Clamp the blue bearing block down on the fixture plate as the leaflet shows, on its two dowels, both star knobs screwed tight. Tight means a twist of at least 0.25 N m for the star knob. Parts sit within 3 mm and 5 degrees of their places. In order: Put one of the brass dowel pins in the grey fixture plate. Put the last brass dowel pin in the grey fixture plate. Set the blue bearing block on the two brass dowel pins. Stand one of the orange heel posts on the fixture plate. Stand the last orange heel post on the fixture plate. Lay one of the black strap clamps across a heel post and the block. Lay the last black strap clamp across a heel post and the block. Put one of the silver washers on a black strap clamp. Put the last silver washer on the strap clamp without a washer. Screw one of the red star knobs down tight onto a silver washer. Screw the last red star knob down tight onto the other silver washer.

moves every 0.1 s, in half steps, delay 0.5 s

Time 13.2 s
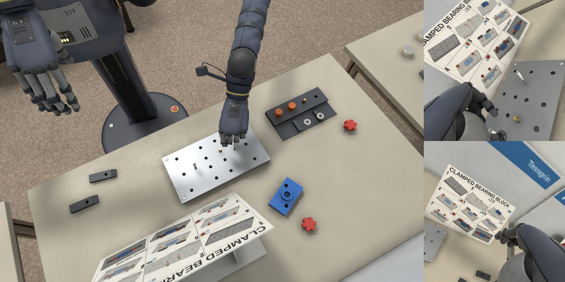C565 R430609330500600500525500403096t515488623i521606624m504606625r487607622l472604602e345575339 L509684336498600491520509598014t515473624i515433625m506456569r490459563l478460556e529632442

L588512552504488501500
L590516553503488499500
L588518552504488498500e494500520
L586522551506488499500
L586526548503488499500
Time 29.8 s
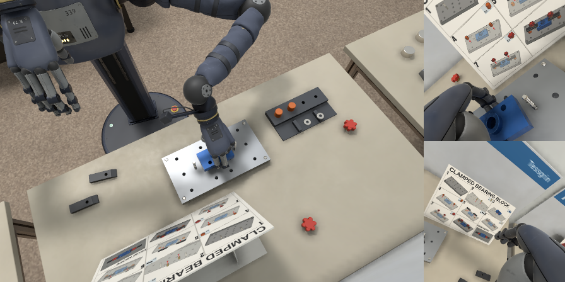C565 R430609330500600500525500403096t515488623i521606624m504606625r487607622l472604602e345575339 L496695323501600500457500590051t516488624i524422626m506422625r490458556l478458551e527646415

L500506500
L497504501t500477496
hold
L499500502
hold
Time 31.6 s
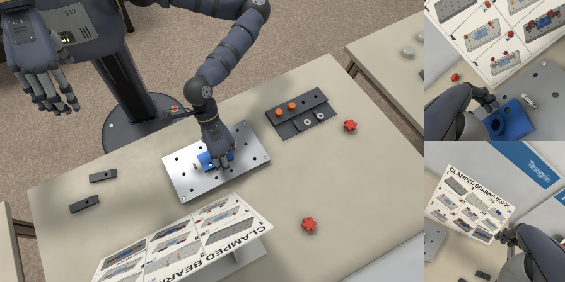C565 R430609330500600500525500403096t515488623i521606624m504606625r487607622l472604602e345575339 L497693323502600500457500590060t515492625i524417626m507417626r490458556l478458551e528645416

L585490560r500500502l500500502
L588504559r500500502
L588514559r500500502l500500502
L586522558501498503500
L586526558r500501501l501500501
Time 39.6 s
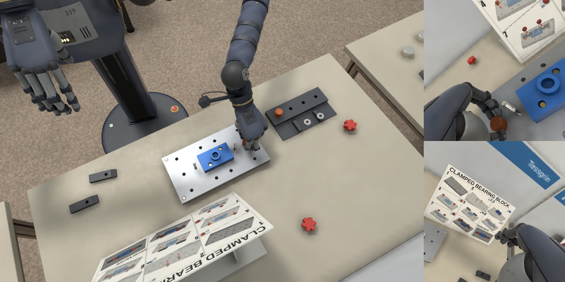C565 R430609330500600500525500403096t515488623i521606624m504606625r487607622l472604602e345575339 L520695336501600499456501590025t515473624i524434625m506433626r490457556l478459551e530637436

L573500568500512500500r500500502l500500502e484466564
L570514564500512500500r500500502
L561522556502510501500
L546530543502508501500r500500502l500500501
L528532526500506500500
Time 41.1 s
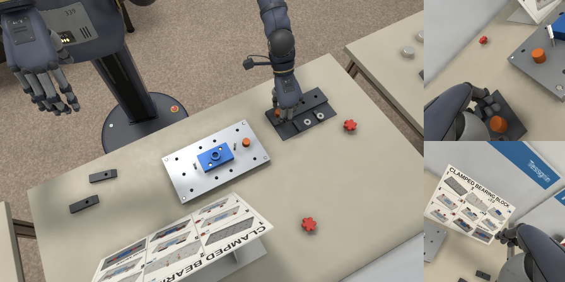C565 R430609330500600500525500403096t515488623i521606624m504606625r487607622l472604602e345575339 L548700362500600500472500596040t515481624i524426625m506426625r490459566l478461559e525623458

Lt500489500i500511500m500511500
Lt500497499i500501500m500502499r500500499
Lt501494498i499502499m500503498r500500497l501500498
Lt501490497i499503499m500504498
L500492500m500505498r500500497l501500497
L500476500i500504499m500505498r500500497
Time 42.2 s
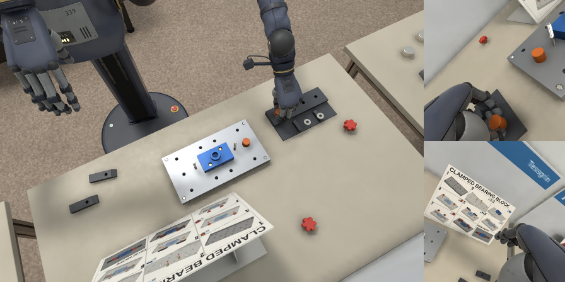C565 R430609330500600500525500403096t515488623i521606624m504606625r487607622l472604602e345575339 L548697362500600500472500596018t515469624i524437625m506436625r490459562l479461556e525623458

L416454446500506500500l500499498
L414458445500506500500i499505499l500499498
L414462445500506500500r499499499
L412468444500506500500
L411470443500506500500
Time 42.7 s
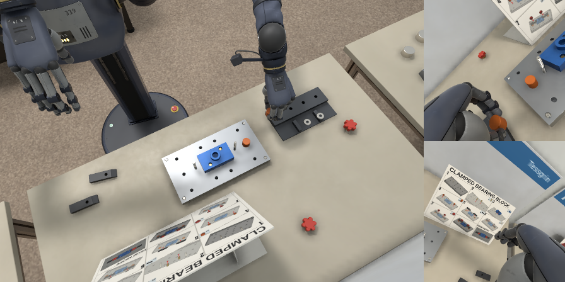C565 R430609330500600500525500403096t515488623i521606624m504606625r487607622l472604602e345575339 L535686353500600500475500597017t515469624i523437625m506437625r490459558l479460553e526624455

L408476443500506500500r500499499l500499499e507528413
L408482443500506500500
L409488442500506500500
L408496440499506502500
L411510443499506502500
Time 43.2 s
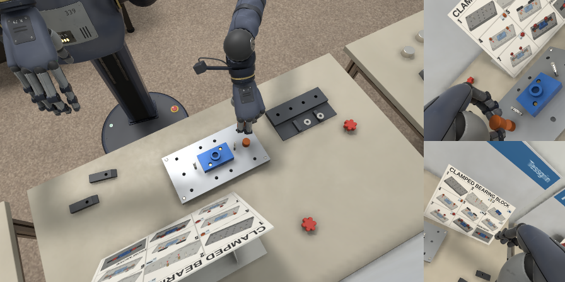C565 R430609330500600500525500403096t515488623i521606624m504606625r487607622l472604602e345575339 L510676337500600500481500598017t515469624i523437625m506437625r490458557l478459551e530633438

L415526448500506500500
L426544455500506500500e471528425
L444560465e476530450
L464566478500502500500e483528472
L481562489
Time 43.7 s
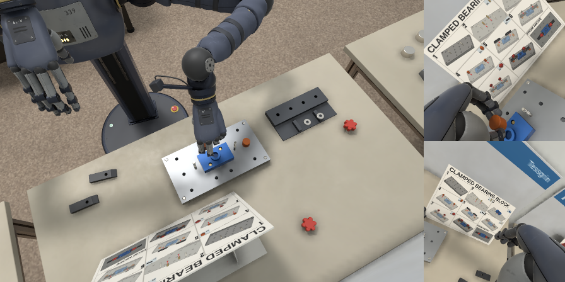C565 R430609330500600500525500403096t515488623i521606624m504606625r487607622l472604602e345575339 L485674321500600500486500599017t515469624i523437625m506437625r490457556l478458551e527641411

L493546496
L499532502
L499518502
hold
L500500500
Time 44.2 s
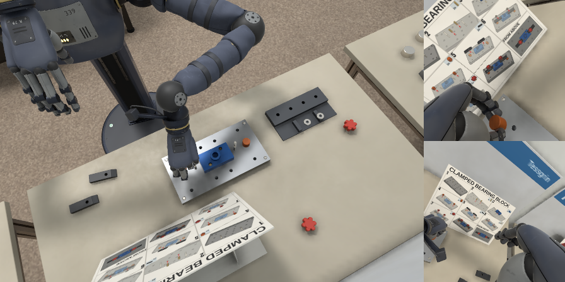C565 R430609330500600500525500403096t515488623i521606624m504606625r487607622l472604602e345575339 L472690312500600501489499599017t515469624i523437625m506437625r490457556l478458551e522649398

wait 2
L502500501498500499500
L501502503497500501500
L501504503
L499506502
L500510500
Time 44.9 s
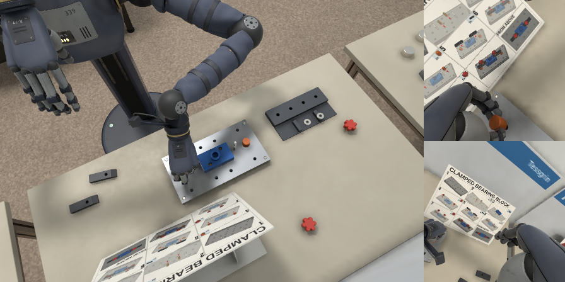C565 R430609330500600500525500403096t515488623i521606624m504606625r487607622l472604602e345575339 L472695312500600500489500599017t515469624i523437625m505437625r490457556l478458551e521651398

L500510500t499490497
L500508500
L499508502
L499508502
L500508500
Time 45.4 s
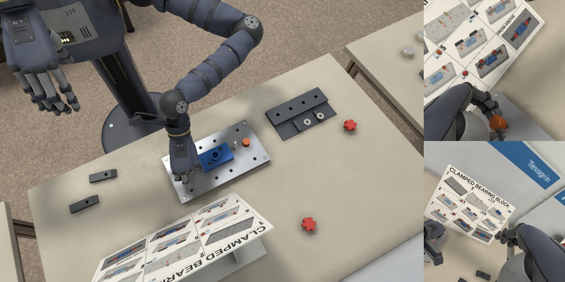C565 R430609330500600500525500403096t515488623i521606624m504606625r487607622l472604602e345575339 L472696312500600499489501599017t515469624i523437625m505437625r490457556l478458551e521652399

L500506500
hold
L500502500
hold
hold
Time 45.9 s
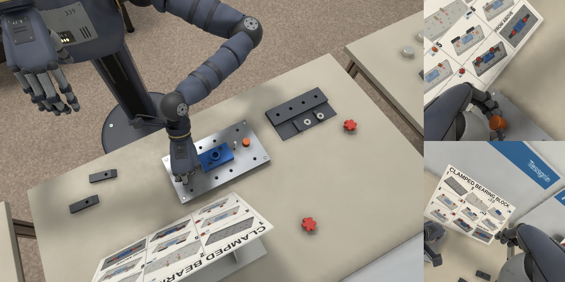C565 R430609330500600500525500403096t515488623i521606624m504606625r487607622l472604602e345575339 L472699312500600499489501599017t514469624i523437625m506437625r490457556l478458551e521653400

L500500500t500495499i500503499m500503499
L500498500t500499500i500499500m500500501
L500496500t500501500i500498500m500498500
L500492500t500503500i500497500m500497500
L500482500t500504500i500496500m500496499
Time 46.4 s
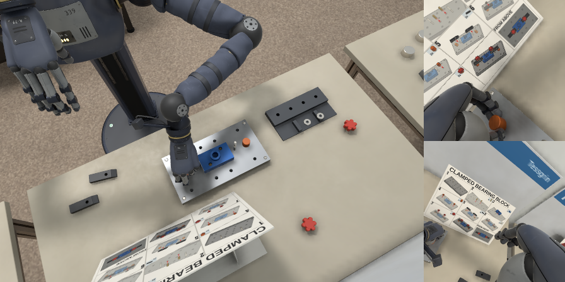C565 R430609330500600500525500403096t515488623i521606624m504606625r487607622l472604602e345575339 L472699312500600499489501599018t514469624i523437625m505437625r490457556l478458551e521653400

L494470501t500508500i500492500m500492500r500501502l500501501
L477466502t501508500i500492500m500492500r500503503l501502505
L456468502500498500500r500502506l500501504
L427478501500494500500r500501504l501502504
L402488502500494500500l501501504e459510432
L392500503501494498500m501500499r500500502l501501504e447514424
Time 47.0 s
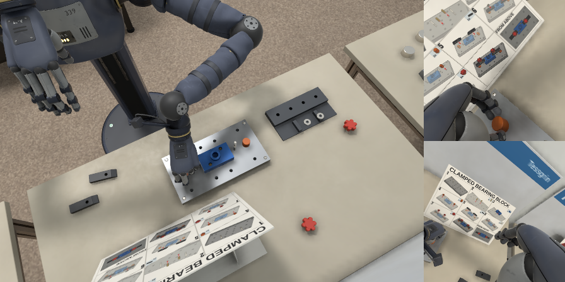C565 R430609330500600500525500403096t515488623i521606624m504606625r487607622l472604602e345575339 L471694312500600499489501599032t514476624i523430625m506429626r490458557l478459551e521652399

L390506503501494498500r500500502e436522423
L391510504500494500500m501500500r500500502e428524428
L391514504502494501500r500500502l500500501e421522430
L391518504503494499500r500500502e414522435
L394518504500494500500r500500502e412520444
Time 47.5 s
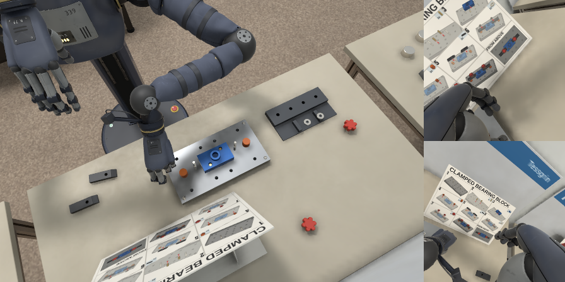C565 R430609330500600500525500403096t515488623i521606624m504606625r487607622l472604602e345575339 L450691313500600499485501599039t515480624i523426625m506426625r490460562l479461558e512654384

L408518504500494500500
L426514503
L448510502500498500500
L470508502
L486504503
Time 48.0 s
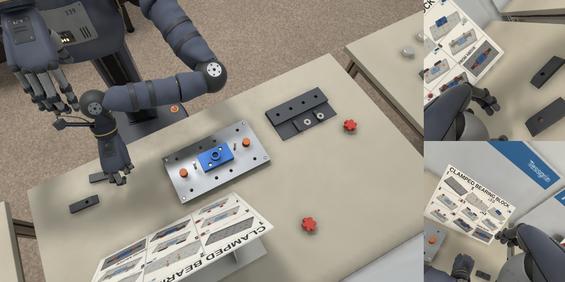C565 R430609330500600500525500403096t515488623i521606624m504606625r487607622l472604602e345575339 L420695313500600500479500598040t515480624i523426625m507426625r490460565l479461559e490660365

hold
L500500500
hold
hold
hold
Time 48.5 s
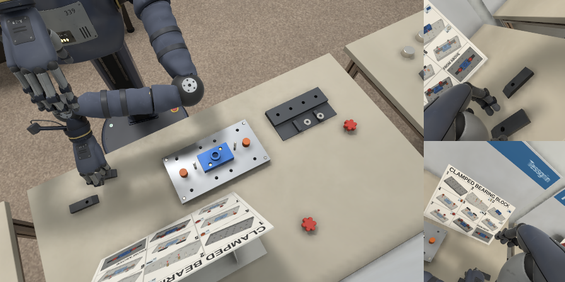C565 R430609330500600500525500403096t515488623i521606624m504606625r487607622l472604602e345575339 L407697314500600500477500597040t515480624i523426625m507426625r490460566l479461559e478663360

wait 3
L501514498500498500500
L499526497
L498530499
L500528500
L500522500
L500514500
hold
L500502500
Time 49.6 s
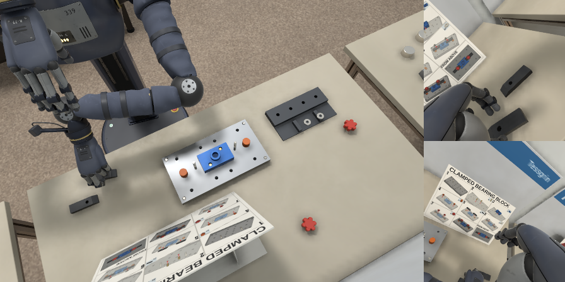C565 R430609330500600500525500403096t515488623i521606624m504606625r487607622l472604602e345575339 L407701313500600500476500597040t515480624i523426625m507426625r490460566l479461559e478665361

hold
hold
Lt500497500i500503500m500504500
Lt500490500i500511500m500511500
Lt500496500i500501500m500502500
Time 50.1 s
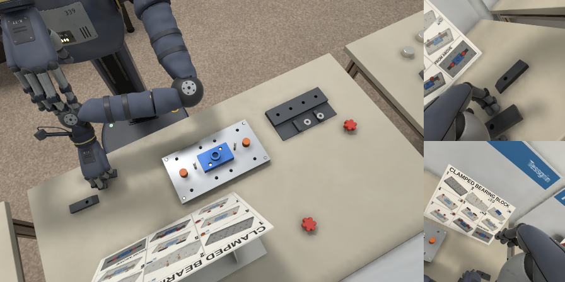C565 R430609330500600500525500403096t515488623i521606624m504606625r487607622l472604602e345575339 L407706313500600500476500597040t515480624i523426625m507426625r490460566l479461559e478667362

Lt500499500i500501500m500502500
Lt500497500i500504500m500504500
Lt500497500i500504500m500505500
Li500505500m500504500
Lt500499500i500501500
Lt501493498i500503499m499504498r500500499l500500499
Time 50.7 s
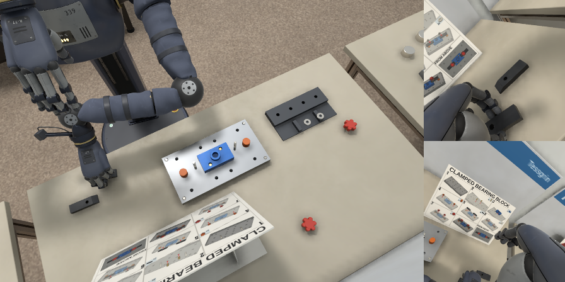C565 R430609330500600500525500403096t515488623i521606624m504606625r487607622l472604602e345575339 L407706313500600500476500597029t515475624i524430625m507431625r490460566l479461559e478667362

Lt501488497i499505498m499506497r500500497l501500497
Lt501486496i499506498m499507497
Lr500500497l501499497
L502496501i499506499r500500497l501499497
L504486501
L514474500500498500500r500500497l500500498e512482496
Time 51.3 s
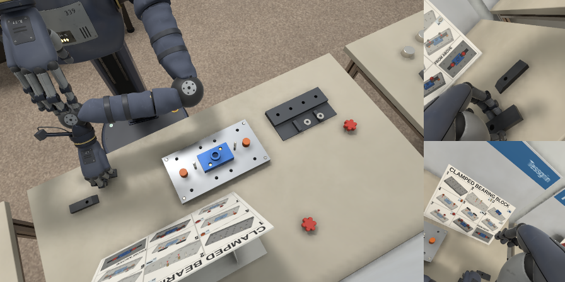C565 R430609330500600500525500403096t515488623i521606624m504606625r487607622l472604602e345575339 L407706313500600500476500597022t515472624i524435625m506435625r490460565l479461558e478667362

L540464501500496500500
L565456503500494500500r500499497l500500498
L585456502500492500500
L595456501500492500500
L602460503500492500500r499499499l500499499e574470540
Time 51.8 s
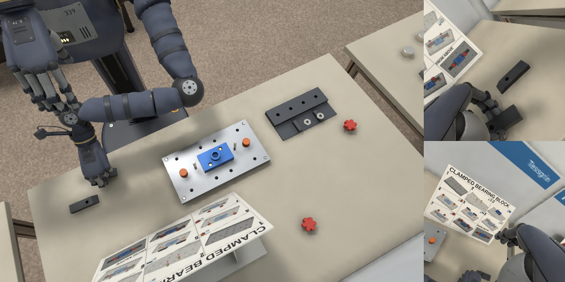C565 R430609330500600500525500403096t515488623i521606624m504606625r487607622l472604602e345575339 L408703313500600500475500597022t515472624i523435625m506435625r490460560l479460554e479665362

L602462503500492500500e575466546
L603464501501492498500
L603468501501490498500t500488497r500499499l500499499
L604470502500490500500
L603472501500492500500
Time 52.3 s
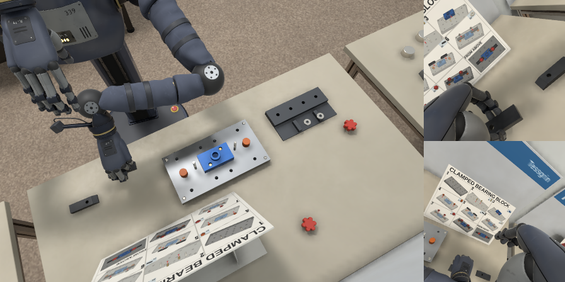C565 R430609330500600500525500403096t515488623i521606624m504606625r487607622l472604602e345575339 L432692314500600500469500595022t515472624i523435625m506435625r490459557l479460552e497659370

L600478502500492500500e548476561
L591484501500492500500e540476556
L571496502500494500500e529484546
L549506502500496500500
L523514501
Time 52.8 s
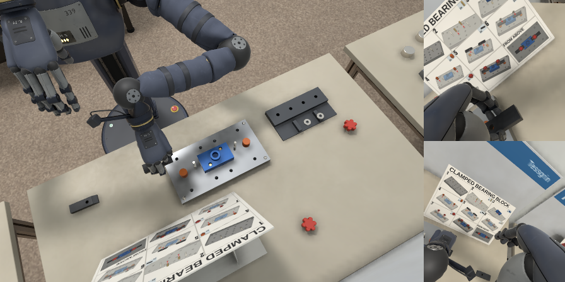C565 R430609330500600500525500403096t515488623i521606624m504606625r487607622l472604602e345575339 L461683315500600500461500592022t515472624i523435625m506435625r490458556l478458551e514652386

L507516500
L500510500
hold
hold
hold
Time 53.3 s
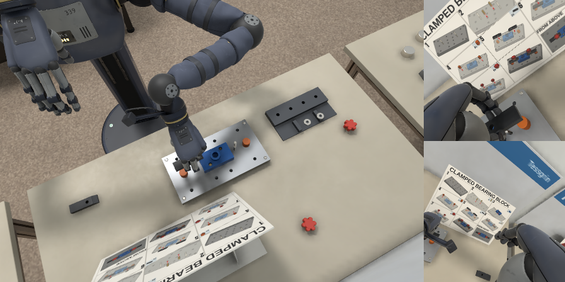C565 R430609330500600500525500403096t515488623i521606624m504606625r487607622l472604602e345575339 L478683315499600500456500590022t515472624i523435625m506435625r490458556l478458551e521649397

hold
L498500499499500502500
L498502499497500505500
L500504500496500507500
L500506500
L500508500
L500510500
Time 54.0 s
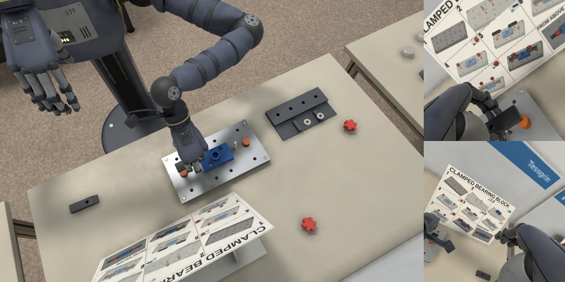C565 R430609330500600500525500403096t515488623i521606624m504606625r487607622l472604602e345575339 L478685315499600500457500590022t515472624i523435625m506435625r490458556l478458551e521649397

L500510500
L500510500
L499510502
L499508502
L500508500
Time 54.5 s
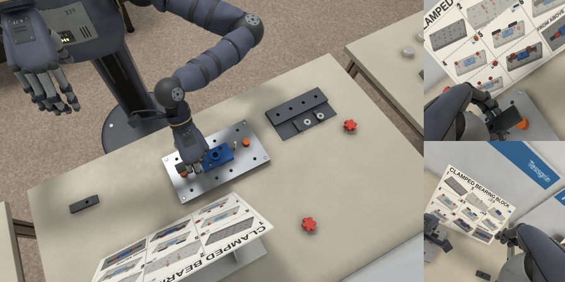C565 R430609330500600500525500403096t515488623i521606624m504606625r487607622l472604602e345575339 L478687315496600498457500590022t515472624i523435625m506435625r490458556l478458551e522650399

L500508500
L500508500
L500510500
L499510502
L497510501
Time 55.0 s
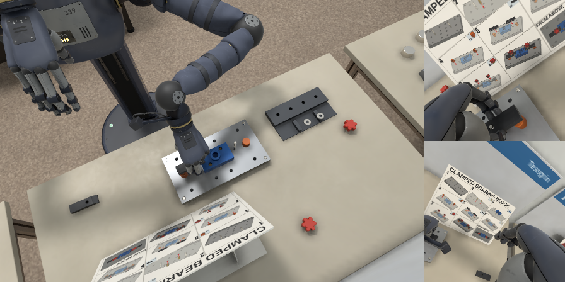C565 R430609330500600500525500403096t515488623i521606624m504606625r487607622l472604602e345575339 L478690315496600498457500590022t515472624i523435625m506435625r490458556l478458551e522652400

L498508499
L500508500
L500506500
hold
L499500502
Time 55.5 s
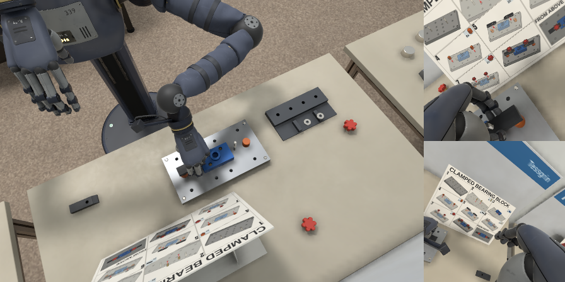C565 R430609330500600500525500403096t515488623i521606624m504606625r487607622l472604602e345575339 L478693315496600498457500590022t515472624i523435625m506435625r490458556l478458551e521653400

Lt500487497i500507498r500499499
hold
hold
Lt500490498i499505499m500504499
L500498500t500497499i499502499m500502499
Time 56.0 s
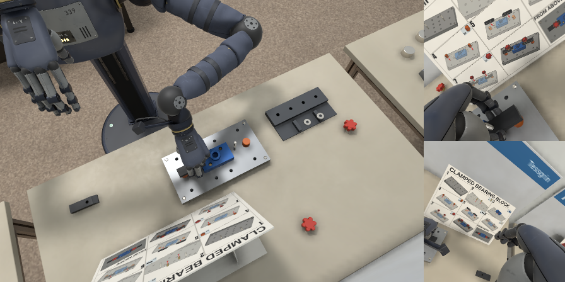C565 R430609330500600500525500403096t515488623i521606624m504606625r487607622l472604602e345575339 L478695315496600498456500590022t515472624i523435625m506435625r490458556l478458551e521654400

L500494500t500501500i500499500m500499500
L500490500t500502500i500498500m500498500
L497482501t500503500i500496500m500497500
L492476502t500504500i500495500m500496500
L474474502t501506500i500493500m500493500r500502504l500501504
L452476504500502500500i500494500m500494500r500501503l500501503
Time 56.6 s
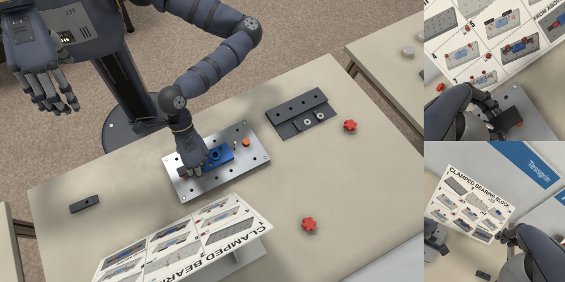C565 R430609330500600500525500403096t515488623i521606624m504606625r487607622l472604602e345575339 L478694315496600498456500590023t514473624i523435625m506435625r490457556l478458551e521653400

L423484506501504498500r500502507l501502506e476502450
L406492507501504498500r500501504l500501503
L399496507501504498500t500501500l500500503
L396502508501504498500r500500502l500500502
L395506509501504498500r500500502
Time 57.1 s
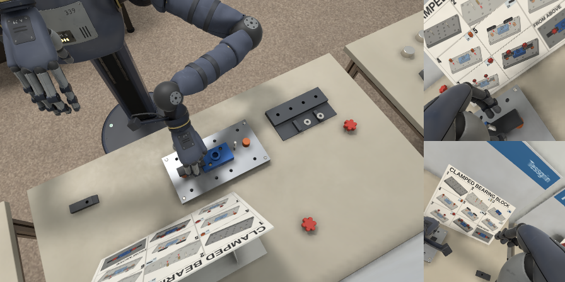C565 R430609330500600500525500403096t515488623i521606624m504606625r487607622l472604602e345575339 L472688315496600498457501590037t515479624i524427625m506427625r490459558l478459553e520653396

L398508509501504498500r500500502e435514435
L399510507500506500500r500500502l501500501e432510440
L399510507500506500500r500500502e426514445
L400510510501504498500e419514448
L400512510501504498500e416514453
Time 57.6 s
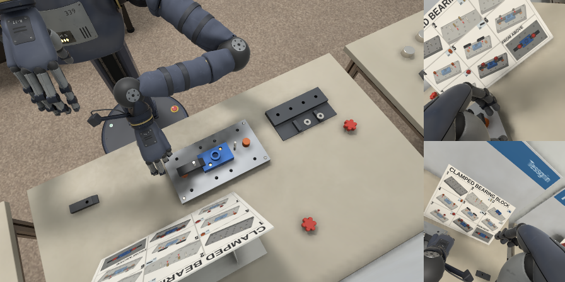C565 R430609330500600500525500403096t515488623i521606624m504606625r487607622l472604602e345575339 L445688317498600498461501592040t515481624i524426625m506426625r490460564l478460558e506657378

L398512509500504500500e417498454
L398514509500504500500e421468452
L399514507500506500500e421448452
L401514508e417458462
L405514509503504499500e414468471
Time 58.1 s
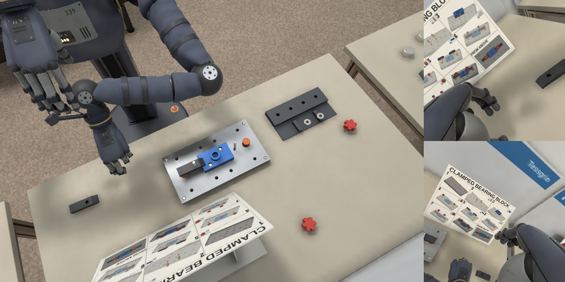C565 R430609330500600500525500403096t515488623i521606624m504606625r487607622l472604602e345575339 L419690319499600499464500593040t515481624i524426625m506426625r490460566l479460559e485661362

L412514509501504498500e418472479
L429512505500504500500e433486489
L447508503
L466506504
L481504504
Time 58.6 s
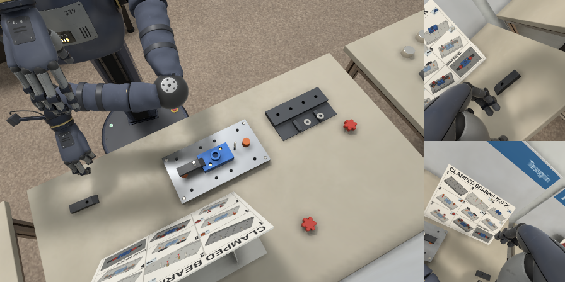C565 R430609330500600500525500403096t515488623i521606624m504606625r487607622l472604602e345575339 L391695321499600500468500595040t515481624i524426625m506426625r490460566l479460559e461651351

L492500502
hold
hold
L500500500
B501500500
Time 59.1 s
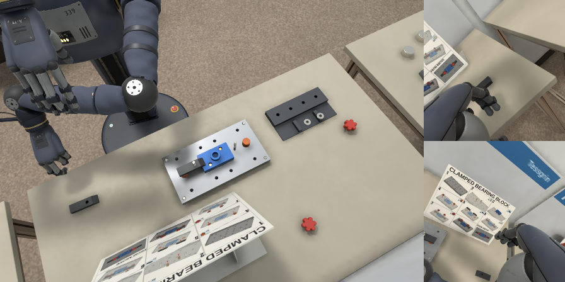C565 R430609330500600500525500403096t515488623i521606624m504606625r487607622l472604602e345575339 L375697322500600500470500595040t515481624i524426625m506426625r490460566l479460559e448650349

B509500504
B524500512
B538501519
B548501524
B551501524
B547501522
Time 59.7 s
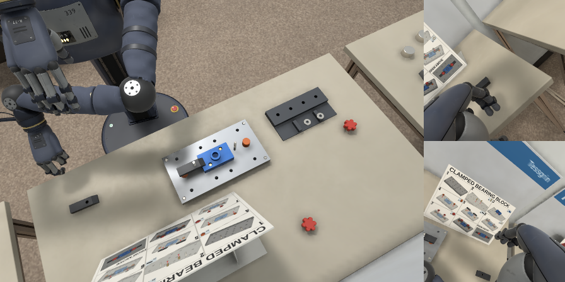C565 R430609330500600500526500403096t515488623i521606624m504606625r487607622l472604602e345575337 L375697322500600500470500595040t515481624i524426625m506426625r490460566l479460559e449650348

B536501518
B521500510
L496496507498502499500
hold
hold
